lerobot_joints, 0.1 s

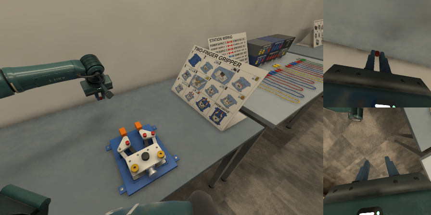R joints 102 77 -87 117 -81 102 -69, 370 -350 199, 0 0 -100, 94 34 0, 44. L joints 95 63 -100 94 -116 80 -96, 536 434 116, 30 35 -89, -76 65 0, 14. Torso joints 347. Base. Head 15 40. Camera 112 21 484, 74 19 -65, 25 -97 0
{"right_j1.pos": 102.4, "right_j2.pos": 77.1, "right_j3.pos": -87.2, "right_j4.pos": 117.0, "right_j5.pos": -80.5, "right_j6.pos": 102.2, "right_j7.pos": -69.1, "right_grip.pos": 40, "left_j1.pos": 94.7, "left_j2.pos": 63.2, "left_j3.pos": -100.0, "left_j4.pos": 94.3, "left_j5.pos": -115.8, "left_j6.pos": 80.2, "left_j7.pos": -95.9, "left_grip.pos": 13, "t1.pos": 346.5, "forward.pos": 0.0, "left.pos": 0.0, "turn_left.pos": 0.0, "pan.pos": 14.6, "tilt.pos": 40.2}

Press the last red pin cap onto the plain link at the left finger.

{"right_j1.pos": 102.5, "right_j2.pos": 77.1, "right_j3.pos": -87.2, "right_j4.pos": 117.0, "right_j5.pos": -80.5, "right_j6.pos": 102.3, "right_j7.pos": -69.1, "right_grip.pos": 40, "left_j1.pos": 96.9, "left_j2.pos": 64.9, "left_j3.pos": -102.1, "left_j4.pos": 106.8, "left_j5.pos": -115.7, "left_j6.pos": 85.4, "left_j7.pos": -84.3, "left_grip.pos": 6, "t1.pos": 345.6, "forward.pos": 0.1, "left.pos": -0.2, "turn_left.pos": 0.0, "pan.pos": 14.5, "tilt.pos": 40.2}
